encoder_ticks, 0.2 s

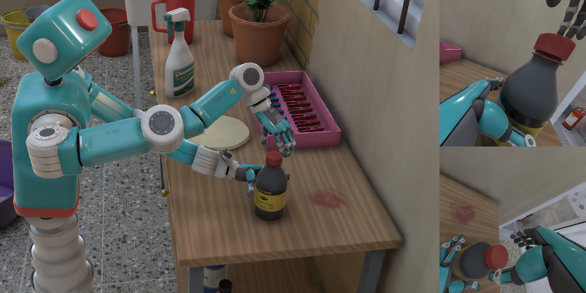R joints 101 3 -53 36 25 -98 61, 515 -120 983, 0 0 -100, 73 -68 0, 52, tips 10 0 82, 14 62 83, 3 62 83, -8 62 80, -18 62 71. L joints 57 -5 -55 57 -21 -25 139, 510 -119 868, 43 -87 -24, -90 -44 -3, 63, tips 10 24 70, 14 -88 71, 2 -87 70, -9 -88 68, -21 -83 54. Torso joints 272. Camera 221 -1114 1673, 14 82 -56, 99 -15 3
3200,2080,1446,2454,2334,932,2737,52,10,0,82,14,62,83,3,62,83,-8,62,80,-18,62,71,2702,1990,1423,2697,1810,1763,3628,63,10,24,70,14,-88,71,2,-87,70,-9,-88,68,-21,-83,54,272

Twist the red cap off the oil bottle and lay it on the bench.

3186,2102,1448,2502,2336,911,2745,52,10,0,82,14,61,83,3,62,83,-8,63,80,-19,64,70,2708,2002,1405,2718,1851,1742,3624,63,10,21,74,14,-66,83,2,-83,74,-9,-83,72,-20,-80,58,273
